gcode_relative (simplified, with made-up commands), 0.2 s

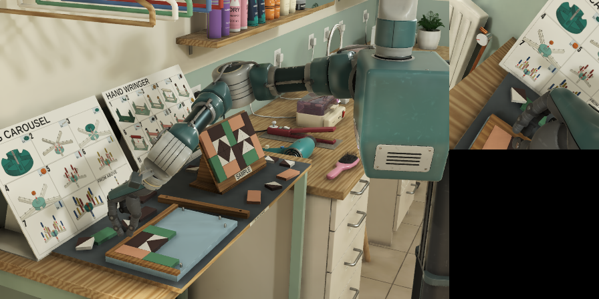R 595 5 954, 2 0 -100, 94 -34 2, 4, tips 15 36 124, 24 53 125, 6 58 125, -10 40 66, -21 39 59. Base. Camera 245 1249 1609, 10 -93 -34, -99 -11 1

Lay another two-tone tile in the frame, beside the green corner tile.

G91 G1 X0.0 Y0.0 Z0.0 A0.0 B0.0 C0.0 S0.0
M100 (thumb) 0.0 1.2 -0.1
M100 (middle) 0.0 0.2 0.0
